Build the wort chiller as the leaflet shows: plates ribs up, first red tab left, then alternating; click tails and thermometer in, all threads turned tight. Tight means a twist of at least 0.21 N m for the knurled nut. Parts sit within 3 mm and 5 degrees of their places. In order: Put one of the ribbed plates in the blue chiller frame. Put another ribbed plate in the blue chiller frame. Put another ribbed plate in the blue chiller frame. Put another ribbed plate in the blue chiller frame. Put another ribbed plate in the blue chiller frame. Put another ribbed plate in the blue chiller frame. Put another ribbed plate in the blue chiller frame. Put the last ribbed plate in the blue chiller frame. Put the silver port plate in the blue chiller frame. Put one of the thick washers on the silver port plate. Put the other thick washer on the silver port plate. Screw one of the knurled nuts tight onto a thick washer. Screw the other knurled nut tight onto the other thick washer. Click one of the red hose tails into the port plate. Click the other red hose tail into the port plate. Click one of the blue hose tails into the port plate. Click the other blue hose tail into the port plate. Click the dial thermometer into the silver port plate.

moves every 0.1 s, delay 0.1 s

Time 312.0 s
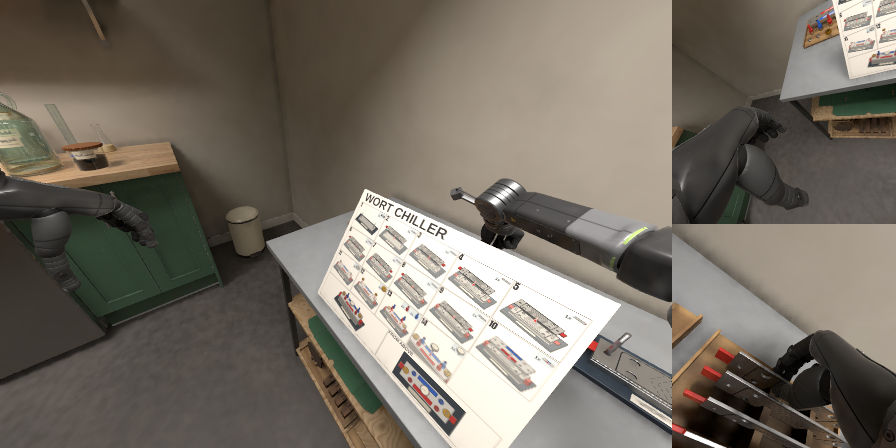C532 R604599377500600500583500556002t515539625i524557625m507556626r490541566l478540559e601544284 L416552315500600500465501406084t515503624i521404626m504404625r487403622l472404606e367556249 E501518

Rt501510497i499496499m499495498
Rt503528488i497489495m498487493r500500498l501500499
Rt506542476i495482490m498480488r500500497l501500497
Rt507545471i495479488m499478486
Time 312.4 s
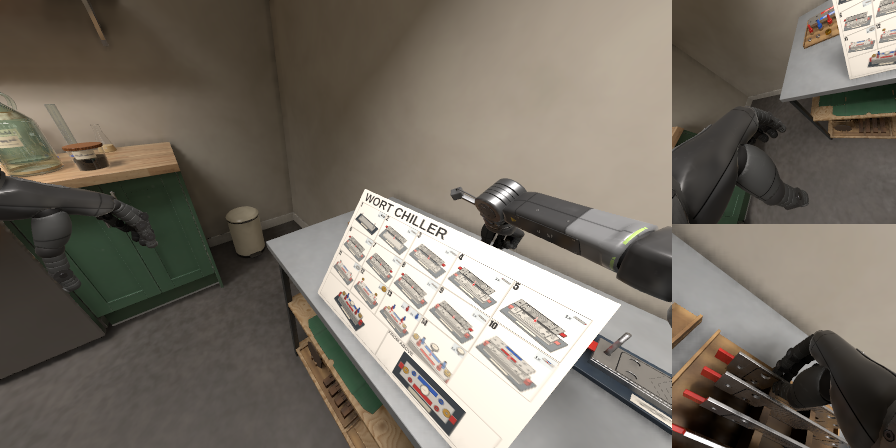C532 R604599377500600500583500556000t515540625i524554626m506554626r490541565l479540559e601544284 L416552315500600500465501406084t515503624i521404626m504404625r487403622l472404606e367556249 E501518

Ri494479489r500500497l500500498
Rr500500497l500500498
Rt507543472l500500498
Rr500500497l501501498
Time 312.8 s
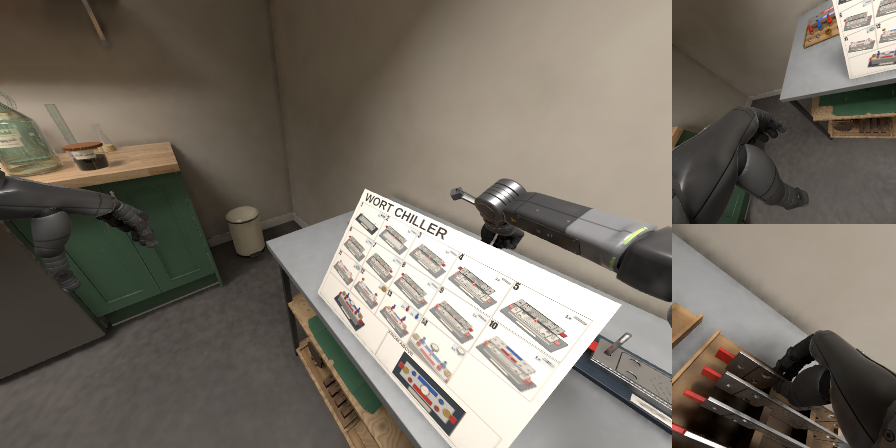C532 R604599376500600500583500556000t515542624i524554625m506554625r490540561l479540556e601544284 L416552315500600500465501406084t515503624i521404626m504404625r487403622l472404606e367556249 E501518

hold
R501497498r500501497l500501498
R501487498
R501475499
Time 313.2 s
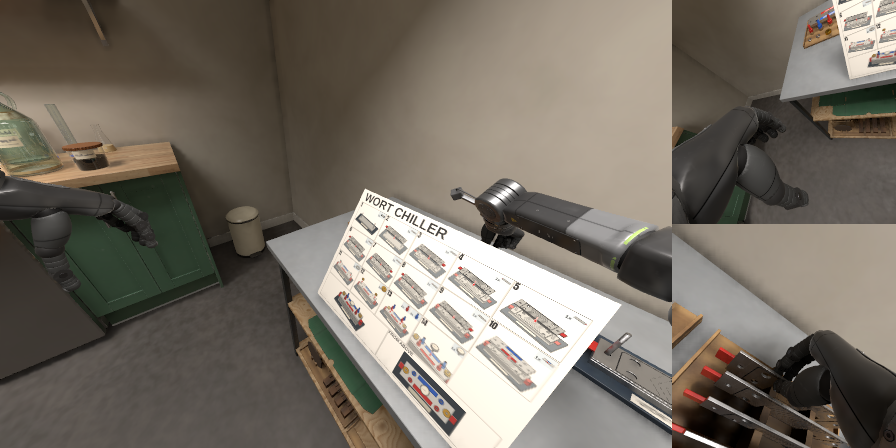C532 R604598376500600500583500556000t515542624i524554625m506554625r491541558l479541553e601544284 L416552315500600500465501406084t515503624i521404626m504404625r487403622l472404606e367556249 E501518

R500459499t507543472r499501499l500501499
R500448499
R499441499
R499441499i495478488m498477485r500501499l500500499
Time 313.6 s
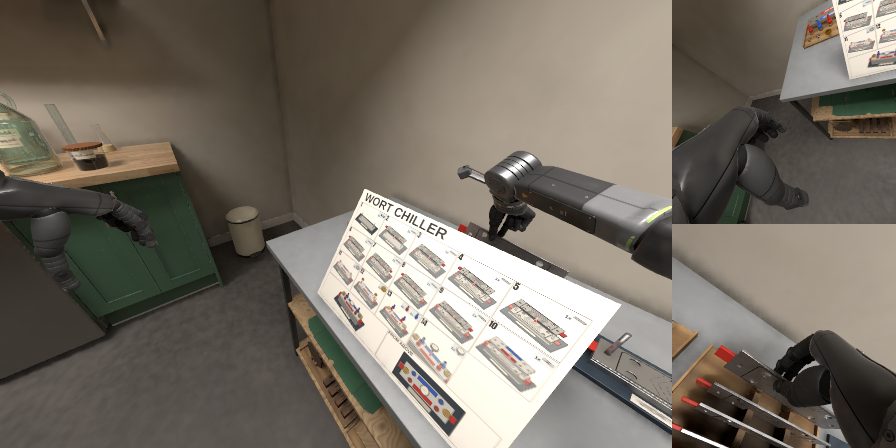C532 R604582376500600500583500556000t515542624i524554625m506554625r490542557l478542552e600538283 L416552315500600501465501406084t515503624i521404626m504404625r487403622l472404606e367556249 E501518

R498441498
R495443497500498500500
R479451492500493500500
R463459488500488499500
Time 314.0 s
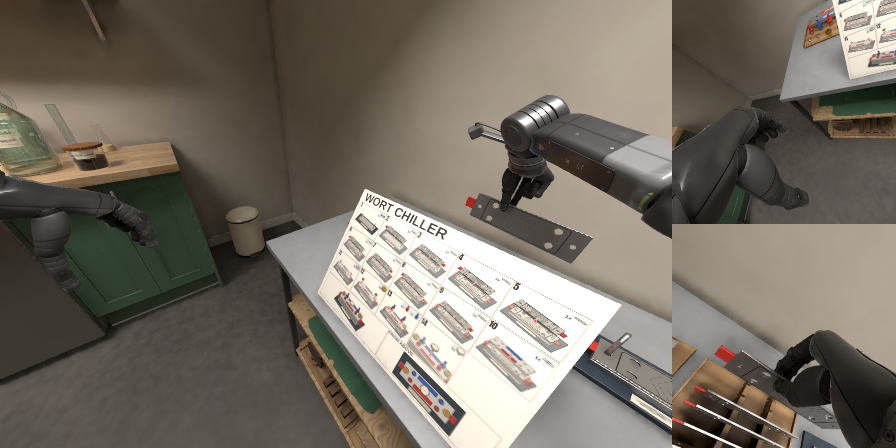C532 R603559376499600500582500557000t515542624i523554625m507554625r490543556l478542551e594529284 L416552315500600500465500406084t515503624i521404626m504404625r487403622l472404606e367556249 E501518

R452466484500485499500
R448471483500484500500
R446472483500484501500
R446472483499483500500
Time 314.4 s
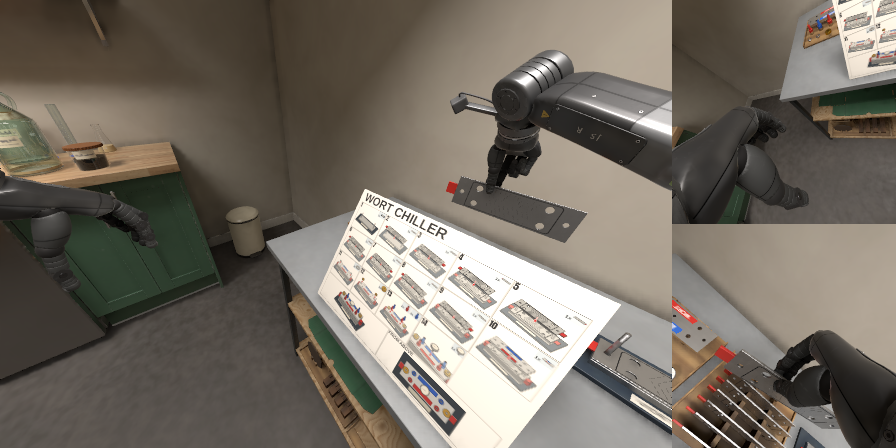C532 R583546370500600501568499573000t515542624i523554625m507554625r490543556l478542551e594521280 L416552315500600500465501406084t515503624i521404626m504404625r487403622l472404606e367556249 E501518

R447473483499483500500
R446472483500483500500t506542473m497477486
R447472483500484501500e483484499
R447472483500484500500e480483499
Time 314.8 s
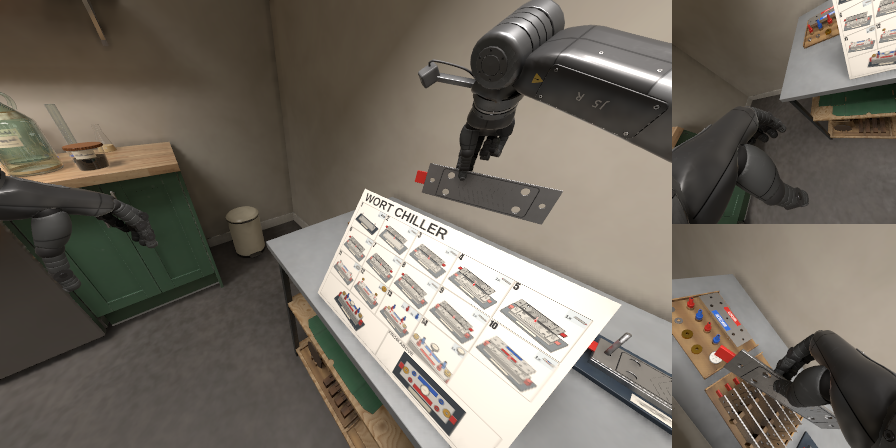C532 R561535364500600501549499587000t515542624i523554625m507554626r490543556l478542551e591516279 L416552315500600500465500406084t515503624i521404626m504404625r487403622l472404606e367556249 E501518

R447473483500483500500
R447472483500483500500
R448472483499483500500
R448472483499483500500
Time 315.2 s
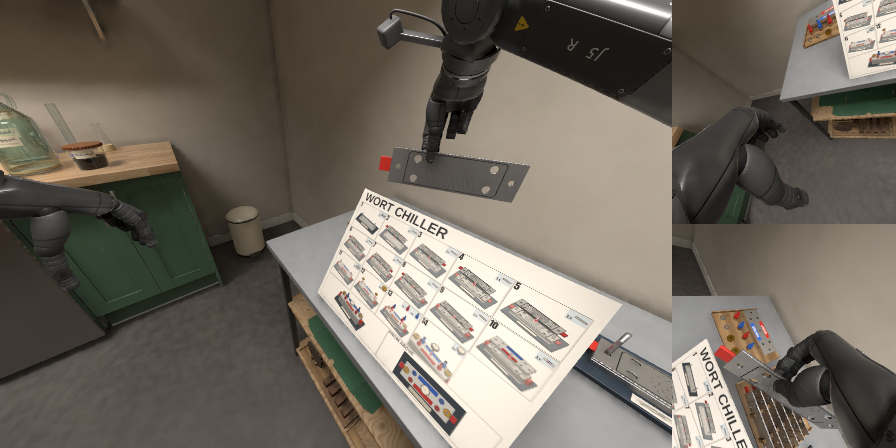C532 R540525357500600501528499596000t515542624i523554625m507554626r490543556l478542551e583509279 L416552315500600501465501406084t515503624i521404626m504404625r487403622l472404606e367556250 E501518

R448473483500483500500
R451474484500485501500
R461479487500488501500
R473484490500491500500
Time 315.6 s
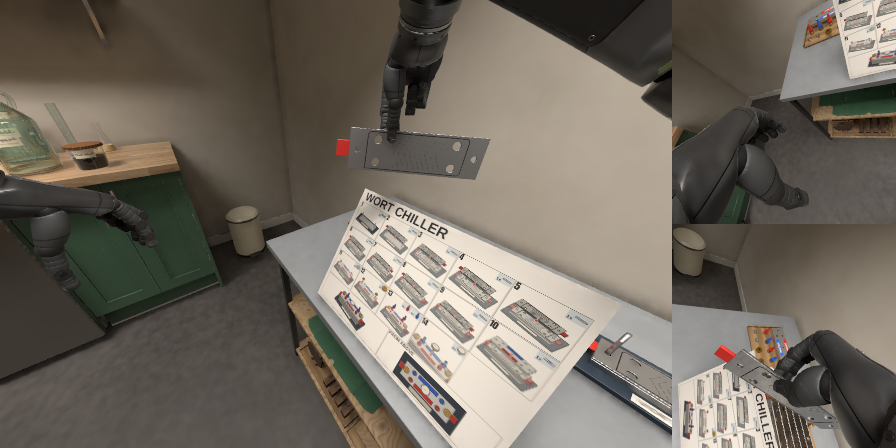C532 R519514351500600500506500600000t515542624i523554625m507554626r490543556l478542551e571504279 L416552315500600500465501406084t515503624i521404626m504404625r487403622l472404606e367556250 E501518

R487492494
hold
R501499499500500501500
hold
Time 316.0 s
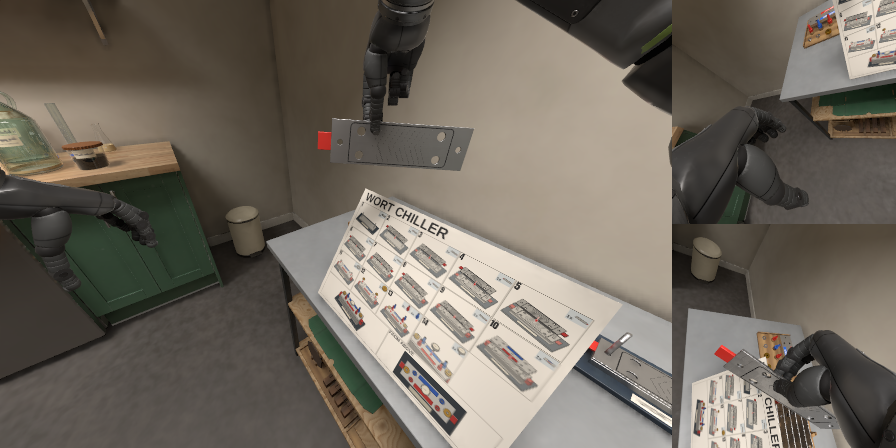C532 R514512349501600500500500600000t515542624i523554625m507554626r490543556l478542551e565502279 L416552315500600500465501406084t515503624i521404626m504404625r487403622l472404606e367556250 E501518

hold
B497498495
B489491481
B477481462
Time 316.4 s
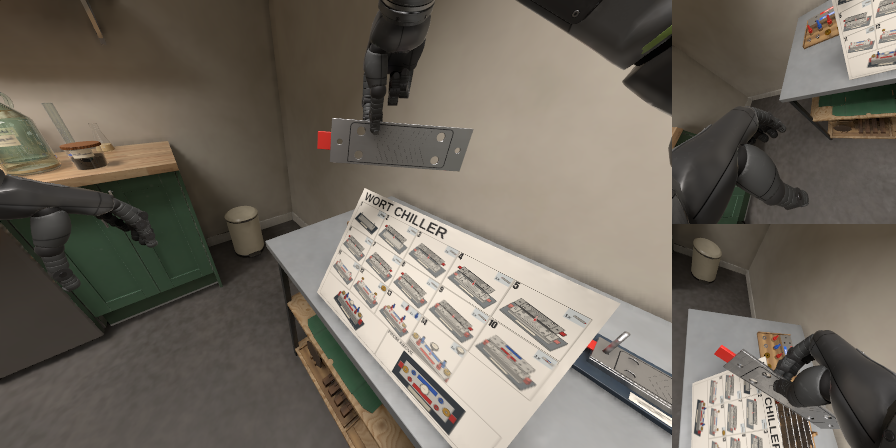C532 R514512349500600500500500600000t515542624i523554625m507554626r490543556l478542551e565502279 L416552315501600500465501406084t515503624i521404626m504404625r487403622l472404606e367555249 E501518

R507496495501500500500 B467474447
B463472442
B466474445
B475480459
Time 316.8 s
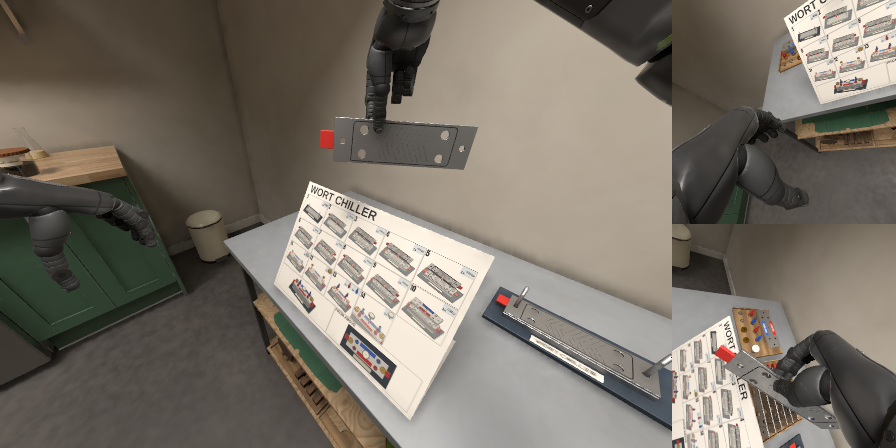C532 R514511349500600500500500600000t515542624i523554625m507554626r490543556l478542551e562502282 L417551314500600501465501406084t515503624i521404626m504404625r487403622l472404606e364555249 E501518

B487489478
B493492486
B489486476
Rt505542474i496479489m497477485 B480475458
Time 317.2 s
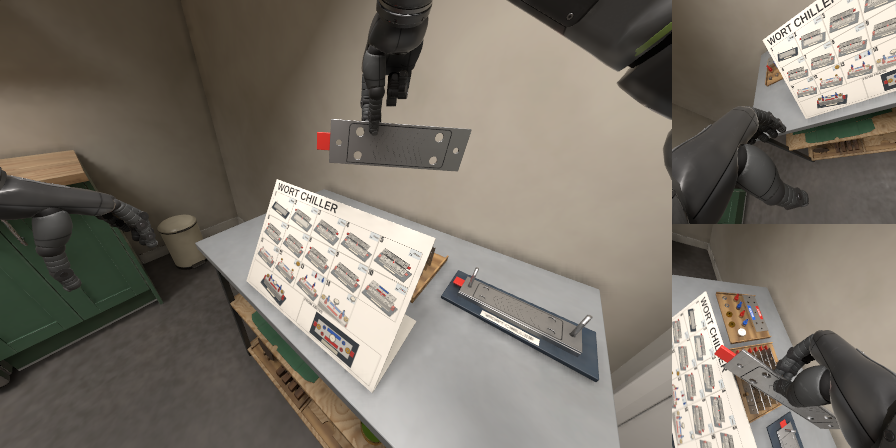C532 R513512350501600500500500600000t515542624i523554625m507554626r490543556l478542551e565503280 L416553315501600500465500406084t515503624i521404626m504404625r487403622l472404606e367556249 E501518

B473467445
B471465442
B474469450
B482478464
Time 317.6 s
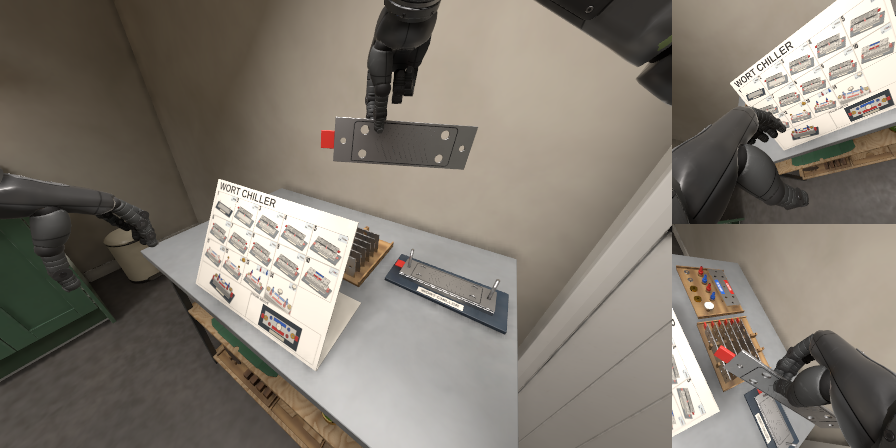C531 R515511349499600500500500600000t515542624i523554625m507554626r490543556l478542551e562502282 L417551314499600501465501406084t515503624i521404626m504404625r487403622l472404606e363555249 E501518

B492490483
B495491485
B491481472
B484468453
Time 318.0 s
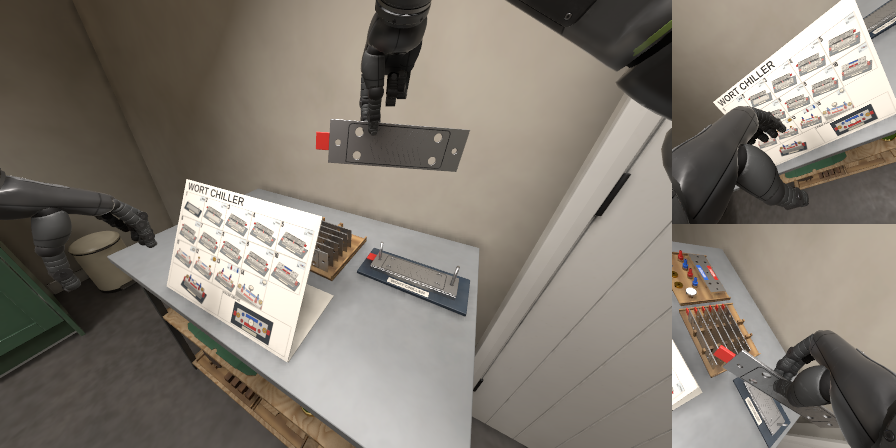C532 R513512350501600500500500600000t515542624i523554625m507554626r490543556l478542551e565503280 L416553315501600500465500406084t515503624i521404626m504404625r487403622l472404606e368556248 E501518

B480460442
B480459442
B483465451
B489479469
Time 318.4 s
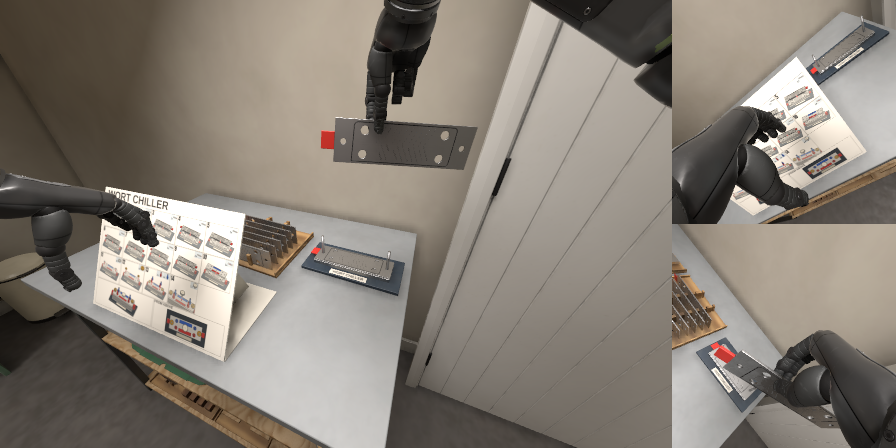C532 R514511349499600500500500600000t515542624i523554625m507554626r490543556l478542551e561502281 L416551314499600501465501406084t515503624i521404626m504404625r487403622l472404606e363555249 E501518

hold
hold
hold
Rm497476484
